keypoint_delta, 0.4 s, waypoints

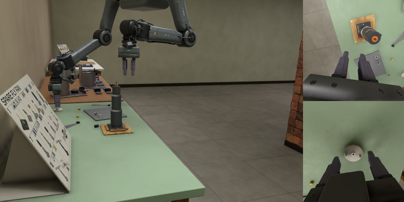R -547 393 1527, 0 100 1, -38 -1 92, 70. L -103 164 1266, 0 100 0, -100 0 8, 27. Base. Camera 438, 1 23 97, 100 -3 0

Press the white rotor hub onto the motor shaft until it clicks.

R500531501501498497501500497 L500500500 B500500500
